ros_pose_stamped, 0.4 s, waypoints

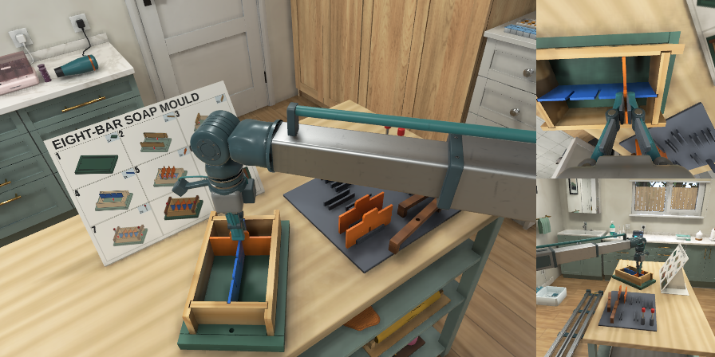R 638 -704 96, 0 -1 -100, -58 -81 1, 3. Base. Camera 810 -191 657, -35 -70 -63, -85 52 -10
pose: {position: {x: 0.6375, y: -0.7040, z: 0.0959}, orientation: {x: 0.952, y: -0.305, z: 0.000, w: 0.004}}
gripper: {position: 0.0033}
base: {forward: 0.0000, left: 0.0000, turn_left: 0.000}

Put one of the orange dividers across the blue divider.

pose: {position: {x: 0.6375, y: -0.7040, z: 0.0949}, orientation: {x: 0.952, y: -0.305, z: 0.000, w: 0.004}}
gripper: {position: 0.0150}
base: {forward: -0.0001, left: 0.0000, turn_left: 0.000}
